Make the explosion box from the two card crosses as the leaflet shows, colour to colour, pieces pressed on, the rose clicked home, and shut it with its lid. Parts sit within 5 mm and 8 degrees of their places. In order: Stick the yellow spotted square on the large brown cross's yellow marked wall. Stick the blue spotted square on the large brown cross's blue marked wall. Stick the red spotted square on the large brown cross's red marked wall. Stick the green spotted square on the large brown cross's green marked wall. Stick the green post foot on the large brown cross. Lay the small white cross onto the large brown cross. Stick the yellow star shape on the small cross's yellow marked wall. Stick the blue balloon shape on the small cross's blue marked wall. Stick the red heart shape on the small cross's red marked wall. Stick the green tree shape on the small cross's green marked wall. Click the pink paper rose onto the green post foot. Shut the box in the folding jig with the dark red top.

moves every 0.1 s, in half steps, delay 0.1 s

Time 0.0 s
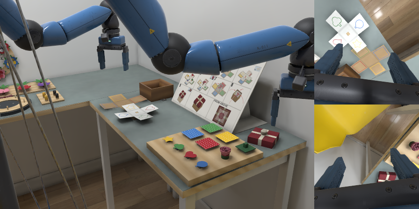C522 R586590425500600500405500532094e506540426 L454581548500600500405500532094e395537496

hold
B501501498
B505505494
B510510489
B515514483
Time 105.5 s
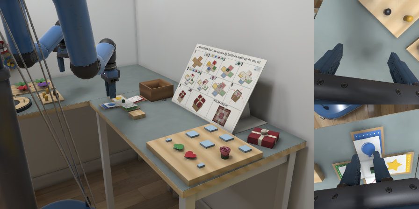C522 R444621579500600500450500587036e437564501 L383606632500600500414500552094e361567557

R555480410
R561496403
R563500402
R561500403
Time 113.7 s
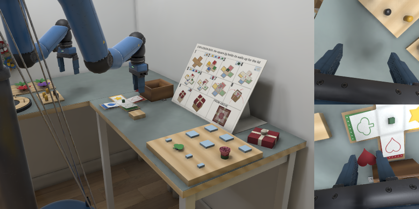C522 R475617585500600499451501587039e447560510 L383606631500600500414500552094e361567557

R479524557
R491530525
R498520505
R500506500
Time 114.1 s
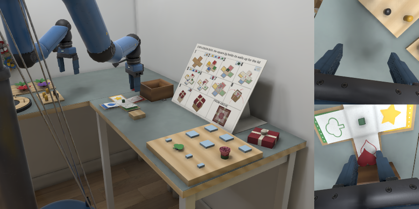C522 R470623598500600499450501586039e448555522 L383606632500600500414500552094e361567557

hold
hold
R498516501500498500500
R496532501500496500500
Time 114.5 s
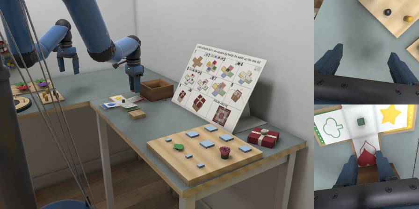C522 R470623598500600500450500586039e448555522 L383606631500600500414500552094e361567557

R496538501500496500500
R498538501
R500530500
R500518500
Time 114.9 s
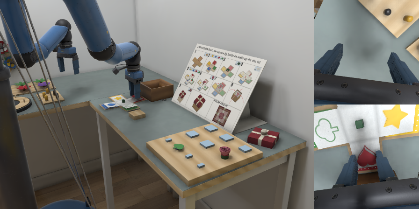C522 R469631598500600500448500585039e448553524 L383606631500600500414500552094e361567557

hold
hold
hold
R500500500
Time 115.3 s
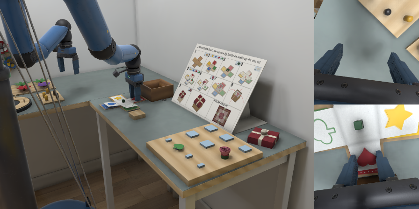C522 R469634598500600500448500585039e448553524 L383606631500600500414500552094e361567557

hold
hold
R500500500500498500506
hold
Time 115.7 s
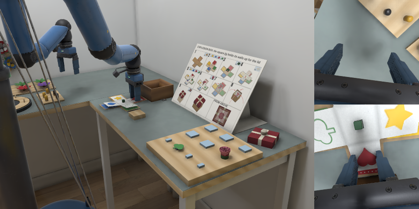C522 R469634598500600500448500585039e448553524 L383606631500600500414500552094e361567557

hold
hold
hold
hold
R499496498
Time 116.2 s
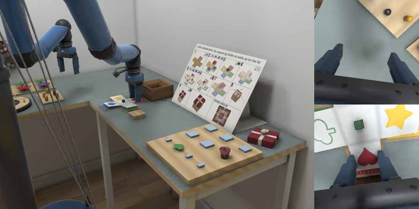C522 R469634598500600500447500585045e448553524 L383606631500600500414500552094e361567557

R499486498
R500480500
hold
hold
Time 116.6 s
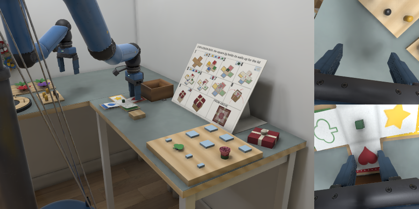C522 R469631598500600500447500585045e448554523 L383606631500600500414500552094e361567557

hold
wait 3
R500498500
R501498502
hold
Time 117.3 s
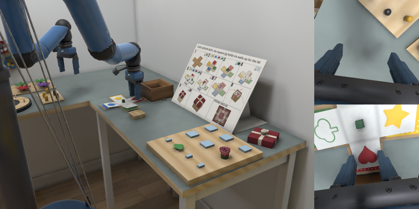C522 R469631598500600500447500585045e448554523 L383606631500600500414500552094e361567557

R500500500
hold
R499500498500500500463
hold
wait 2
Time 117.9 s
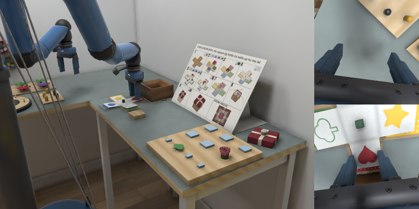C522 R469631598500600500447500585045e448553523 L383606631500600500414500552094e361567557

hold
hold
hold
hold
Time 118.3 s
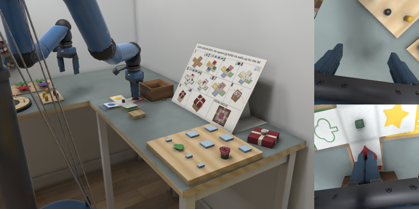C522 R469631598500600500447500585006e448553523 L383606631500600500414500552094e361567557

R500502500
R500512500
R500518500
R500518500
R500512500
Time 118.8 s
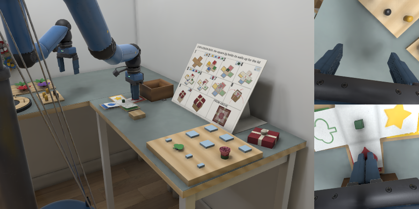C522 R469633598500600500447500585006e448553524 L383606631500600500414500552094e361567557

R500498500
R500490500
R500480500
R499478498
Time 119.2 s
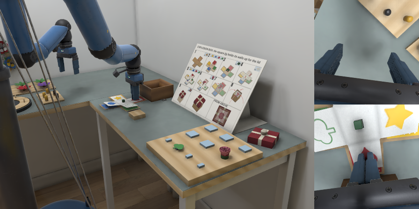C522 R469633598500600500447500585006e448553524 L383606631500600500414500552094e361567557

R499486498
R500494500
hold
hold
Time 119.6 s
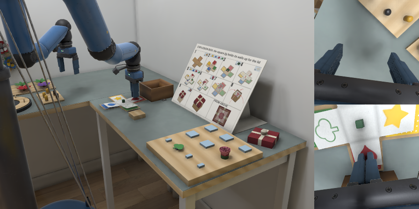C522 R469630598500600500447500585006e448554523 L383606631500600500414500552094e361567557

R500474500500500500540
R502448493500502500540
R511442463500502500540
R524448429500500500540
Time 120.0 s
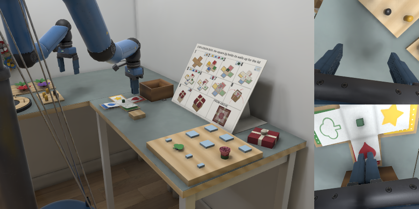C522 R470624598500600500448500585012e448555522 L383606632500600500414500552094e361567557

R532468406500500500528
R536490394498502501500
R536500389
R536502389
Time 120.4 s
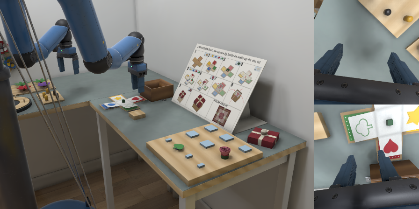C522 R476617579500600501448500585046e446562505 L383606631500600500414500552094e361567557

R538502389498502501500
R536502389
R535502387
R538500389
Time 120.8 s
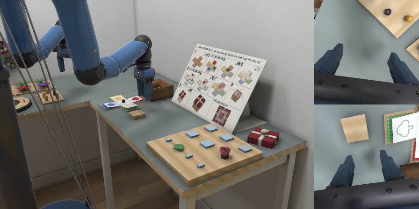C522 R483617558500600501449499586054e442566488 L383606631500600500414500552094e361567557

R538500389499502498500
R536502389
R536502389
R538502389498502501500
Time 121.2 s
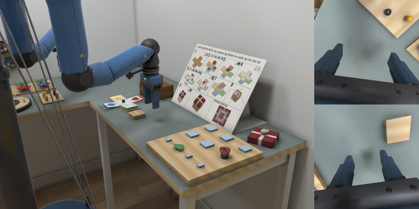C522 R492617531500600501450499586054e434567476 L383606631500600500414500552094e361567557

R538502389
R536500389497502499500
R536500389
R538500389
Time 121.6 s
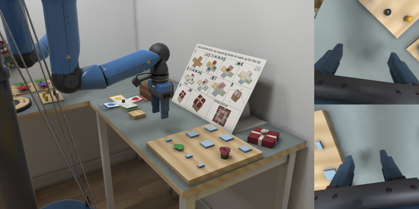C522 R500617507499600501451499587054e428567474 L383606631500600500414500552094e361567557

R536502389497502499500
R536502389
R535502396
R532506406
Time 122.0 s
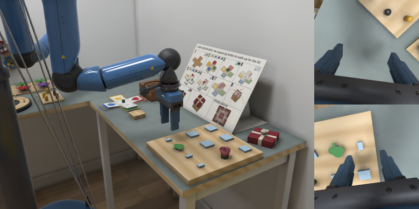C522 R508617483500600501452499587054e429567477 L383606631500600500414500552094e361567557

R522514436
R512518465
R505514485
hold
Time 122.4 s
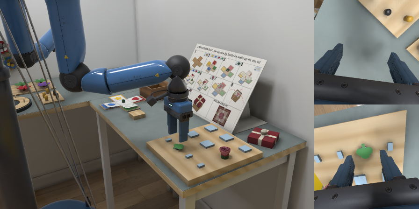C522 R513620469500600501452499587054e434567477 L383606631500600500414500552094e361567557

R499500498
hold
hold
hold
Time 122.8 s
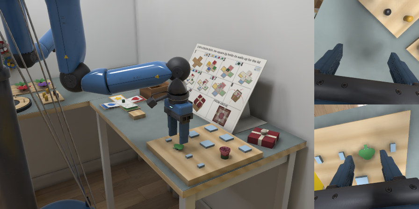C522 R513620468500600500452500588054e434567477 L383606631500600500414500552094e361567557

R500520500500502500493
R501538502
R501536502
R500526500
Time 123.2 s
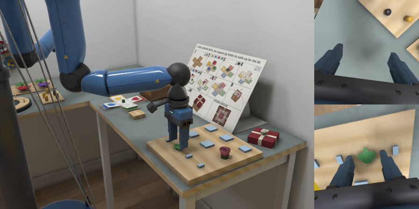C522 R513626468500600500452500588053e434567477 L383606631500600500414500552094e361567557

R499514498
hold
hold
hold
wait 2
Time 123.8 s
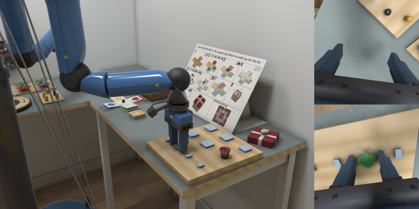C522 R513628468500600500452500588047e434567477 L383606631500600500414500552094e361567557

R500500500500500500497
R500500500500500500496
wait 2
R500498500500500500497
hold
